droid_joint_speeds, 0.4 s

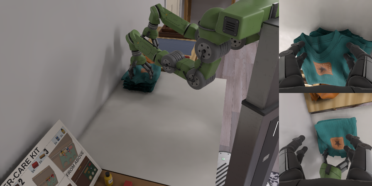R joints -27 57 21 37 145 119 -44, 679 133 205, 22 22 -95, -81 -50 -30, 110, tips 18 -63 147, 18 63 147, -18 62 147, -18 -63 147. L joints 7 16 67 22 61 -144 -91, 575 243 91, -10 -9 -99, 77 62 -13, 110, tips 18 63 146, 18 -63 147, -18 -63 147, -18 63 147. Torso joints 643. Base. Camera -579 984 916, 70 -43 -57, -56 -83 -5

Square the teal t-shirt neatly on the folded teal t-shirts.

[0.00, 0.01, -0.01, -0.01, 0.00, -0.01, 0.00, 0.13, 0.000, 0.000, 0.000, 0.000, 0.000, 0.000, 0.000, 0.000, 0.000, 0.000, 0.000, 0.000, 0.01, 0.06, -0.08, 0.01, -0.03, 0.03, -0.04, 0.13, 0.001, 0.000, 0.002, 0.000, 0.000, 0.000, 0.000, 0.000, 0.000, 0.000, 0.000, -0.002, 0.000, 0.000, 0.000, 0.000]
